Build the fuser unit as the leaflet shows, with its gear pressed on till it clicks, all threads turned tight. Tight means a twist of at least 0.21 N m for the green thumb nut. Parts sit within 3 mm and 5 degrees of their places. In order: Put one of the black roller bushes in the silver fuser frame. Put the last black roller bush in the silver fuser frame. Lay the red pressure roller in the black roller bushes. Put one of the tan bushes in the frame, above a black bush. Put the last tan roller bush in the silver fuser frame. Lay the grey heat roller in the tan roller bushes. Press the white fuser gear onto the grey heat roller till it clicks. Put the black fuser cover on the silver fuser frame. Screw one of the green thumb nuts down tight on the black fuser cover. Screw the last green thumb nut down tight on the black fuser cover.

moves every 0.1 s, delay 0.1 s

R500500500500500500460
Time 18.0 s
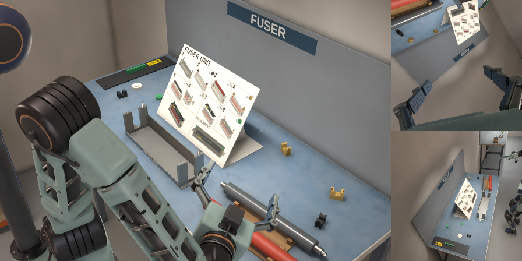C537 R520661417532507594413463532138e448590380

R503502502498500498460
R508504505496499494460
R513508510492497489460
R519513513488496484460
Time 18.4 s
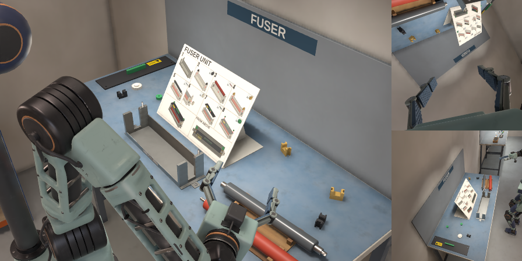C537 R523663419531509595410470533109e448590379

R522517515485495480460
R522519515484495478460
R522520515484494477464
R521520514483493477500
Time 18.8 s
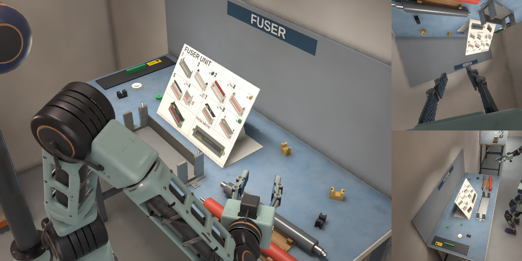C537 R532670425528522594404506527051e453591378

R521519513483493477500
R519519513483492477500
R518519512483491478500
R518519511484491478500
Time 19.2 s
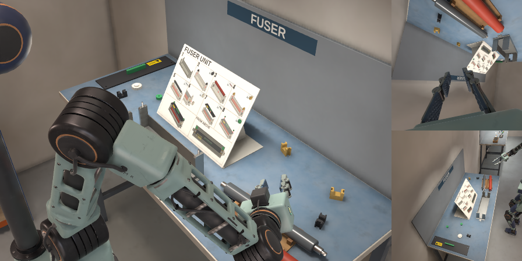C537 R541679431526536590411544508037e459593377

R518519512484490478500
R518519512484489478500e512505498
R517519511483488479500e512505498
R517519510483487480500e513505501
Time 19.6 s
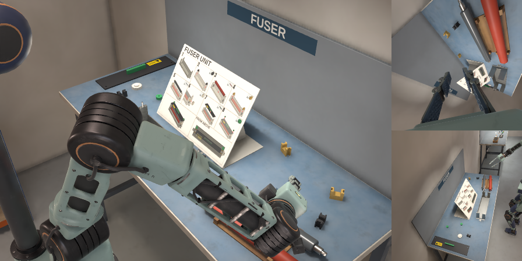C537 R549688436525549583431570480037e464595376

R516519511484486480500
R517519511484486480500
R517519511484485480500
R516519511484485481500
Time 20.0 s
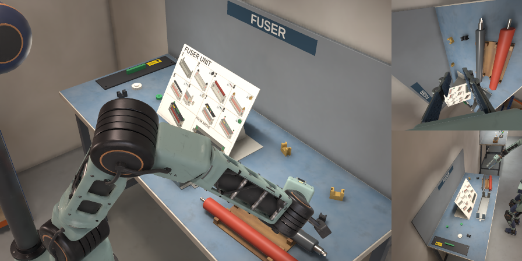C537 R557696441524561575462577449037e471598376

R516520511484484482500
R516519510485483483500
R516520510484482483500
R516521511484482483500
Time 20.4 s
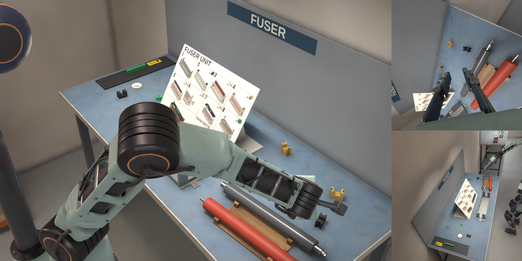C537 R564705445524572565500567426037e479602379

R516521512484481484500
R516521511484481485500
R517523512484480485500
R517524512484480486500
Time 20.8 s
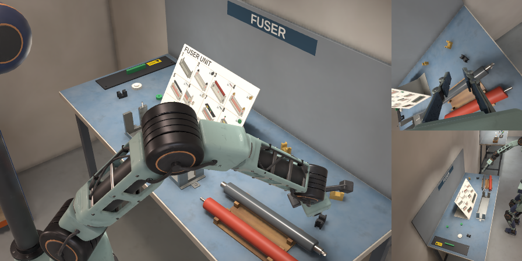C537 R572715450524581554537543418037e487606385

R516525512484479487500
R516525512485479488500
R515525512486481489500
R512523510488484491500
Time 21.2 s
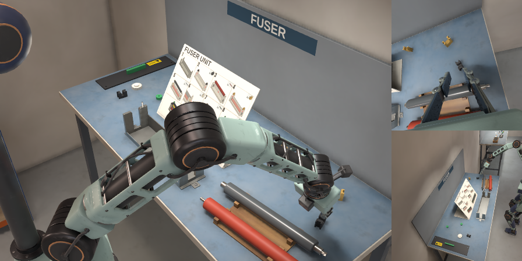C537 R579726456524588542569515429037e496613395

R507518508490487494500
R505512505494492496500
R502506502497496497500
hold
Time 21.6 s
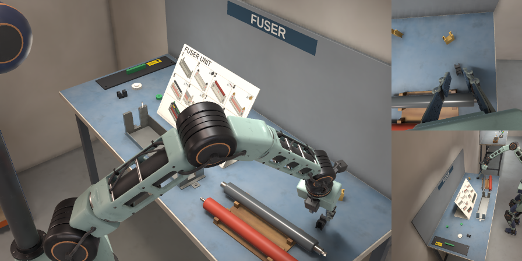C537 R582733459525590535581501441037e501618402

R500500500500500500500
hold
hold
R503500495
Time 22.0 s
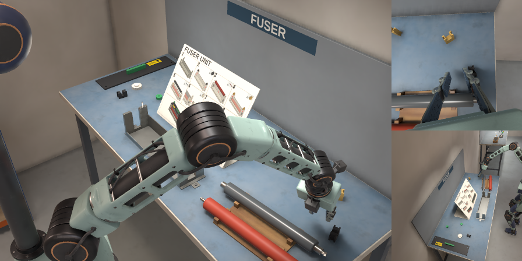C537 R582733459525590535581500441037e501618403

R509500485500499500500
R514503477499498501500
R516507474499497501500
R514513482500497501500
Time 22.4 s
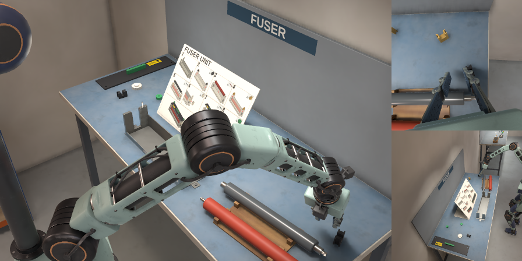C537 R587734451523591534582500443037e503620399

R510518495500498500500
R507521504
R505521508
R503519507
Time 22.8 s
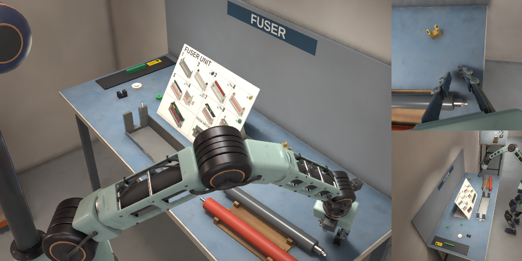C537 R591741449523591535584500445037e508627397

R501522509500499501472
R498523510
hold
R493518506501499504500
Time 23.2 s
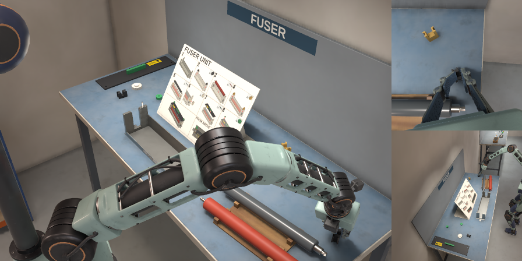C537 R594743450525590534583497445021e509629399

hold
hold
hold
hold
R494502504500501503500
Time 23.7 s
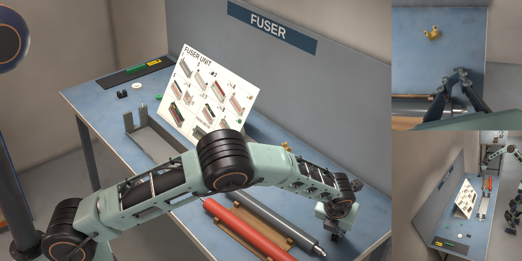C537 R593743451524591535584499445012e510630398

R490489506499502503500
R482476510499504501500
R471467516499505501500
R471476516498504502500
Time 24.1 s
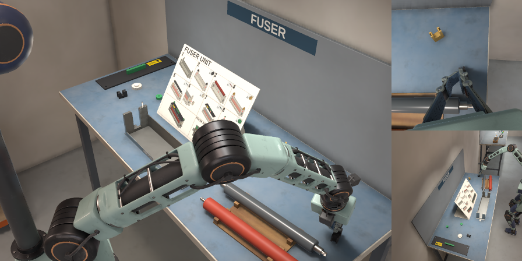C537 R589738453523591534582501443012e506624401

R485491508
R497500501500501501500
R501500499
hold
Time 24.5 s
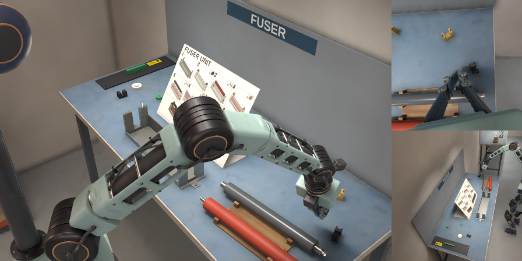C537 R581732458523592531579501439007e500617405

R500500501
hold
R501498498500500500528
R505494491500499500500
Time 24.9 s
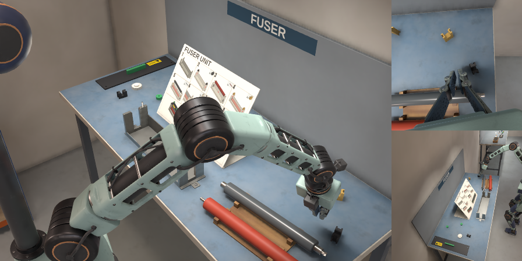C537 R581732458523592531579501439009e500617405

R511492483501497499500
R517498475501496499500
R519507473501496499500
R517512481501496499500
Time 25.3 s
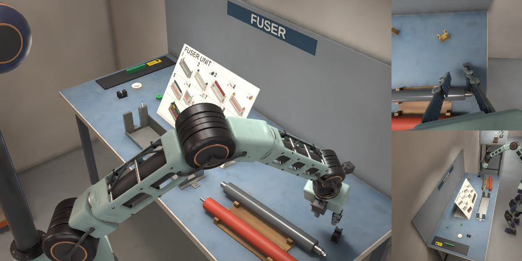C537 R585730451522592533581501442037e501618400

R511512490
R505507497
R501502499
hold
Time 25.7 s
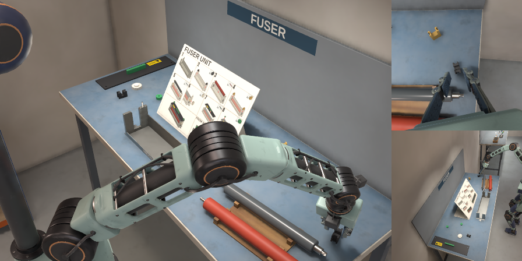C537 R590734445522591534584501445037e506623395

hold
R502508503500499500500
R503515506
R504518507
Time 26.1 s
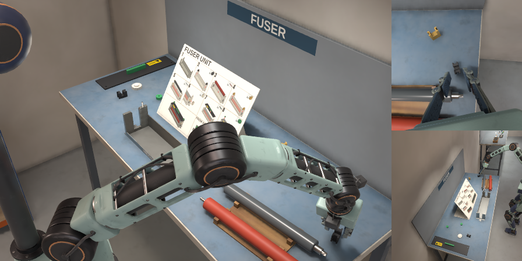C537 R591735445522591534584501445037e506624395

R504517506
R503516506
R504514506
R503511504
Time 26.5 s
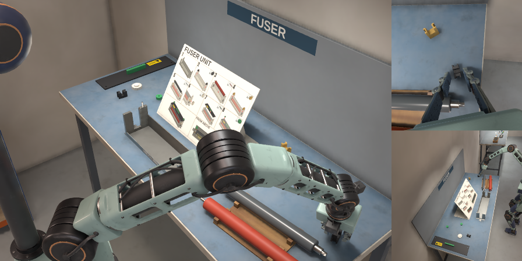C537 R592743448521591535584501446037e510629397

R502508503
R501504502
hold
hold
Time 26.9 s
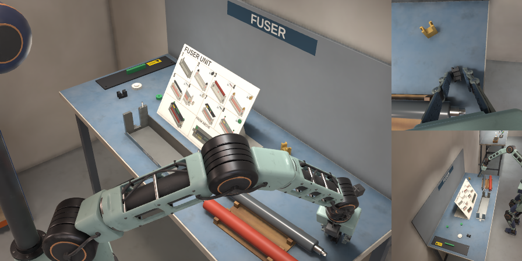C537 R594747450522591535584501446037e511632398

R500500500500500499472
hold
R500500500500500500500
hold
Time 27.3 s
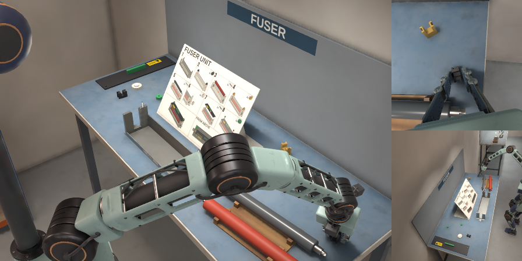C537 R594747450522591535584500446025e511632398

hold
hold
hold
hold
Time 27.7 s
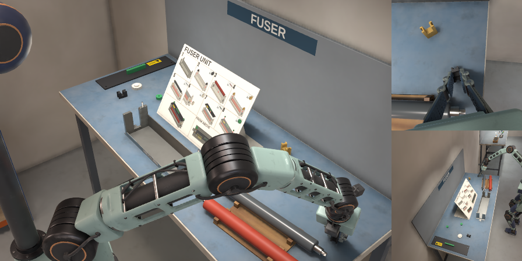C537 R593747450522591535584500446018e511632398

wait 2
R498488501500501500500
R494475503499502501500
R482468510499504501500
R469470518499505502500
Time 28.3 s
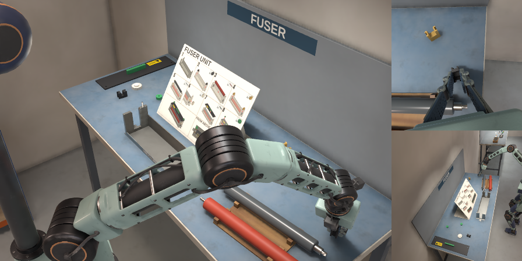C537 R592740451522592533583500444018e509628399

R462474522498505502500
R460478522498505502500
R459482523498506502500
R458484523498506502500
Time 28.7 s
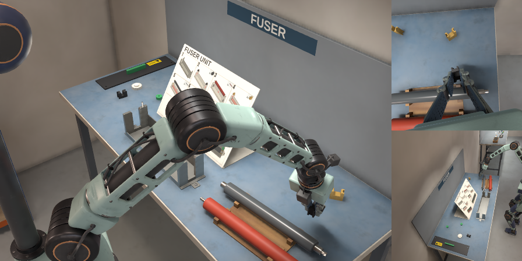C537 R575729460524593529578500437018e497613407

R457485525499505502500
R458486525499505501500
R457487525499506501500
R456488525499506501500
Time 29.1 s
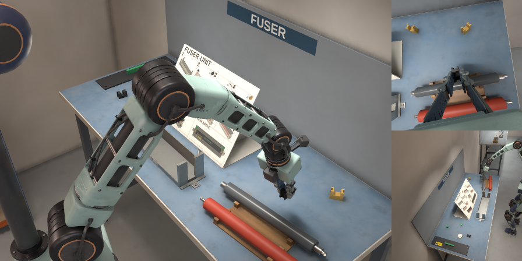C537 R556722472525593526572500430018e482603415

R457489524499505500500
R457489525499505500500
R457490525500504500500
R456491525500504500500
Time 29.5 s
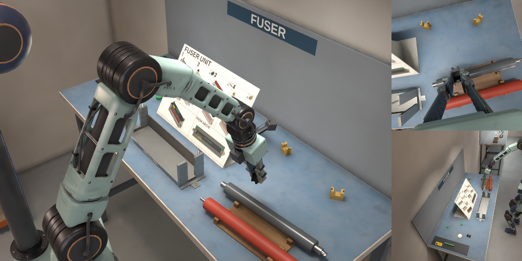C537 R537717483527594523566499425018e468597422

R457492524500504499500
R455493526500503499500
R455494526501502499500
R456495526501502499500
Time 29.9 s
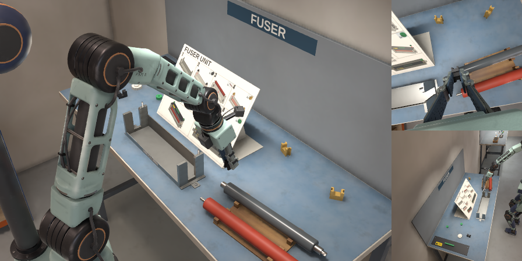C537 R518714494530593521562498422018e455594426

R455498525502501499500
R455500526502501499500
R458504524502500499500
R464510521502500500500
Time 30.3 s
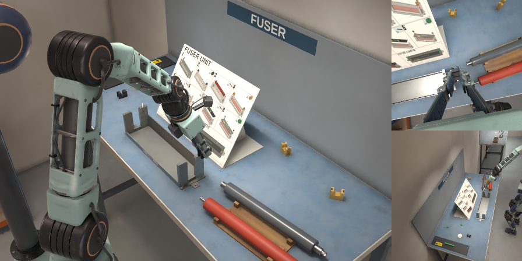C537 R499713506533592523561498420018e445593429

R476514514502501500500
R487515507
R495510503
hold
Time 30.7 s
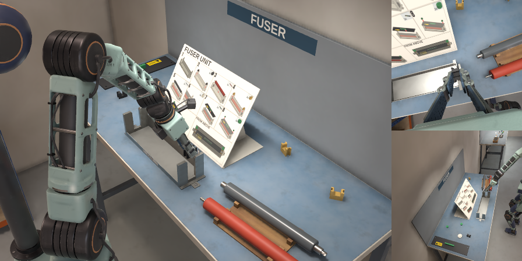C537 R489719511533591524560500420018e441594434

hold
hold
R500501500
R500503499
R500505499
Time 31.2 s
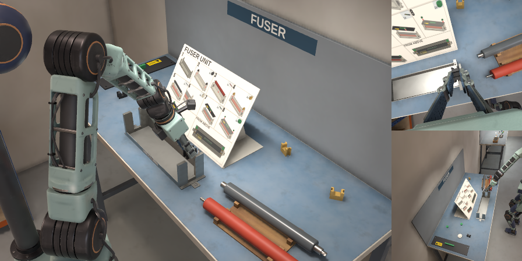C537 R489719511533591525560500420018e441595435

R500505500
R500505500
R500505499
R500505499
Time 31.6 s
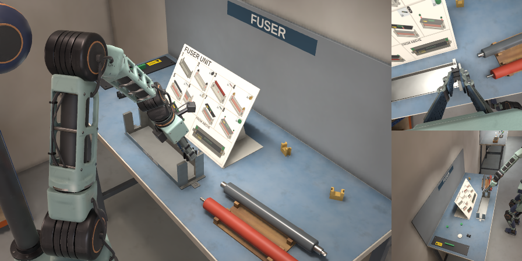C537 R489721511533591525560500420018e441595437

R500505500
R500505500
hold
hold
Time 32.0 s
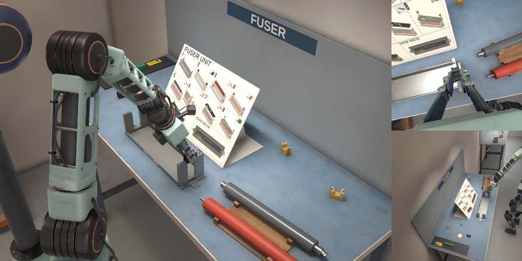C537 R489723511533591525560500420018e441596438

hold
R500509500
R500518500
R500523500
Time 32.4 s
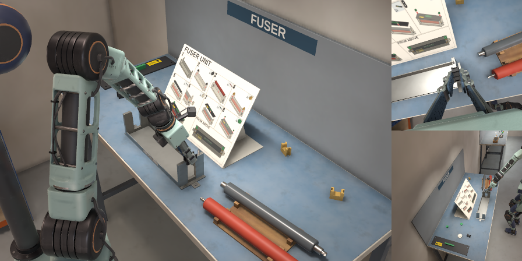C537 R490726511533591525560500420018e441597439

R500523500
R500523500
R500521500
R499518500
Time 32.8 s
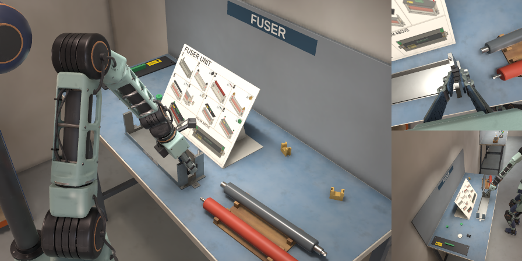C537 R490736511533591524560500420018e440601447

R500514500
R500509500
R500505500
R500503500
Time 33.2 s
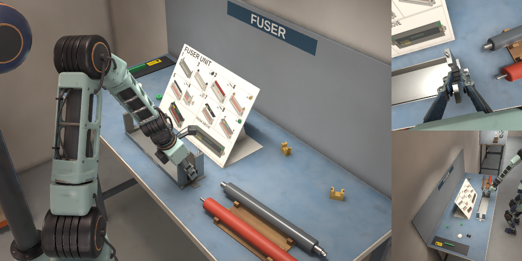C537 R489742511533591525560500420018e439605453

R500501500
hold
hold
R500501500500500500512
hold
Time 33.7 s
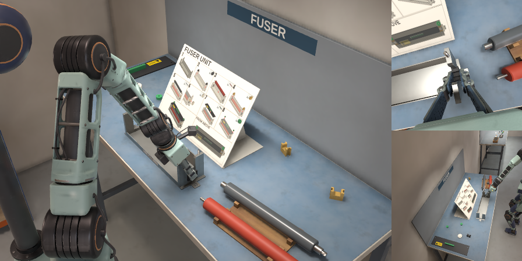C537 R489742511533591525560500420018e439605453

hold
hold
R500499500
hold
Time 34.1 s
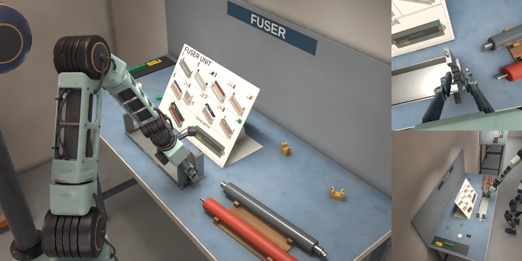C537 R489742511533591524560500420031e439605453

hold
hold
R499490499
R497480498
R496473497
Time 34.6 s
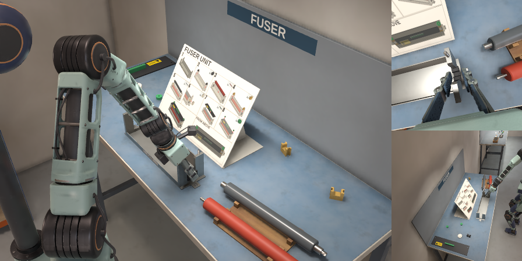C537 R489741511533591525560500420031e439604452

R496470497500500500506
R496469497
R496469499500501500500
R493473510499504500500
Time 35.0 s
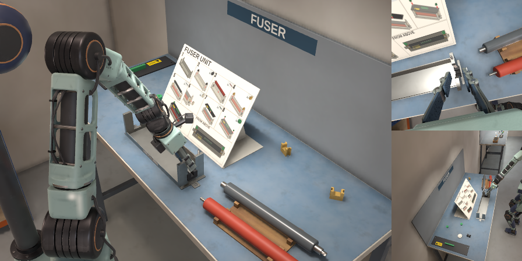C537 R487728509533591525560500420037e439597441

R489477524499507501500
R486483537499508501500
R486485543499508500500
R485484545500508500500
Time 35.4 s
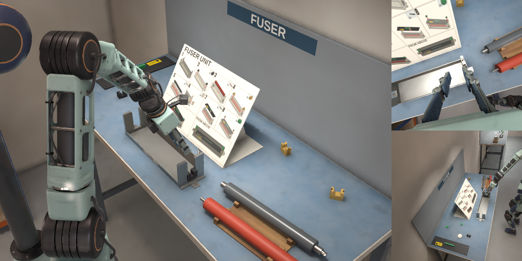C537 R484717519535591521553500415037e438597440

R486482542500508500500
R488484534500506500500
R491488525501504500500
R494491517501503499500
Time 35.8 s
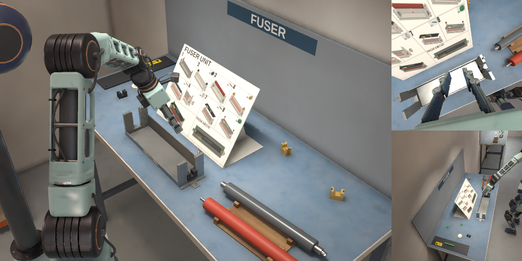C537 R478710537537592516542498409037e435603451

R496493512
R499497506
R500499502
hold
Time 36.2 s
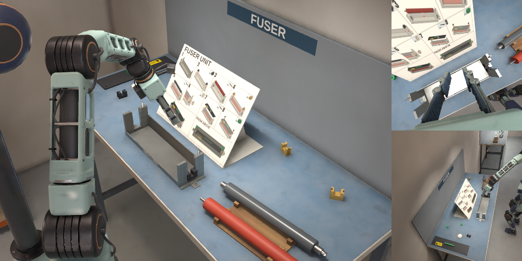C537 R476707543538591515540499408037e434605454

hold
hold
B500502501
B500507503
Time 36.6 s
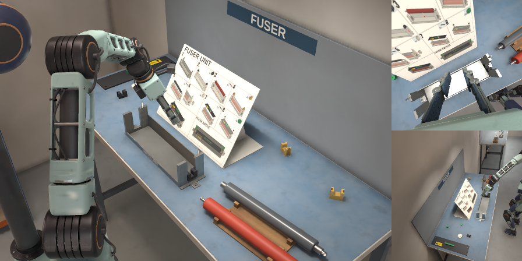C537 R476707543538591515540499408037e434605454

B501512506
B502516509
B502520511
B501524512
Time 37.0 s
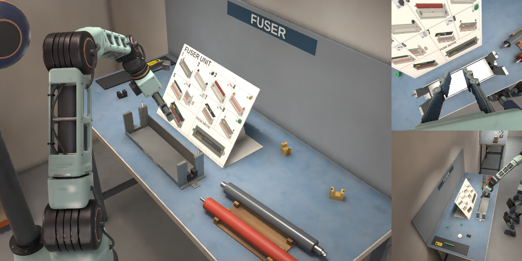C537 R471707549537591516542499409037e432605458

B501528514
B502531515
B502533516
B502535518
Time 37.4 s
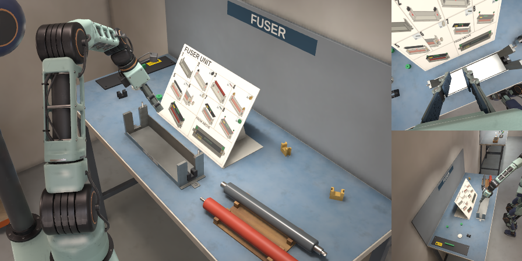C537 R460707563537591518546499411037e425605470

B502536519
B503536519
B503537519
B502536518
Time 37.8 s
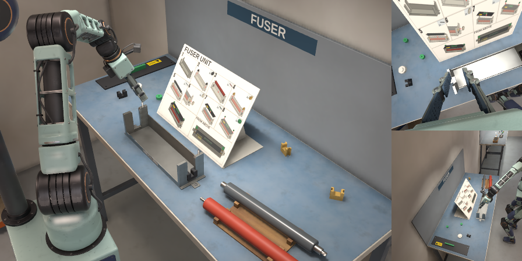C537 R445707580536591520551499414037e415605484

B502534517
B502532516
B502530515
B501528514
